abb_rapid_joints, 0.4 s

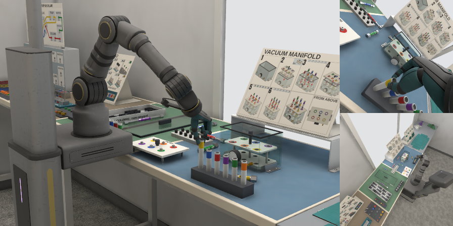R joints 82 27 2 100 45 56 -107, 232 -401 127, 0 0 -100, 100 0 0, 4, tips 13 27 104, 13 49 105, 5 37 57. Torso joints 583. Base. Camera -734 -1439 553, 61 76 -23, 78 -63 0
MoveAbsJ [82.0,26.7,1.5,99.7,44.6,56.0,-107.2], vmax, fine, tool0;
g_MoveTo 4.1;
Set_thumb [12.7,26.5,104.3];
Set_index [13.2,49.4,105.3];
Set_middle [5.4,36.9,57.1];
Set_torso [582.7];
Set_base [0.0,0.0,0.0];

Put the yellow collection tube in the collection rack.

MoveAbsJ [81.6,24.5,1.1,98.8,43.5,58.3,-104.8], vmax, fine, tool0;
g_MoveTo 0.0;
Set_thumb [14.7,38.5,100.3];
Set_index [14.9,38.5,101.3];
Set_middle [5.4,36.9,54.3];
Set_base [0.0,-0.1,0.0];
